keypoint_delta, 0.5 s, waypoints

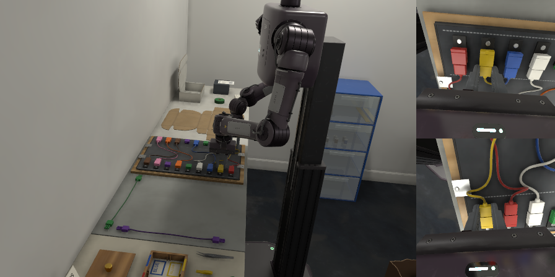R 174 816 1699, -1 100 -4, -99 0 10, 21. L 105 815 1501, 0 100 4, -99 0 12, 21. Base. Camera 852, 2 42 91, 100 -6 0

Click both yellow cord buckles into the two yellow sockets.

R500500503482501511523501507 L499500497520501488479501493 B500500500
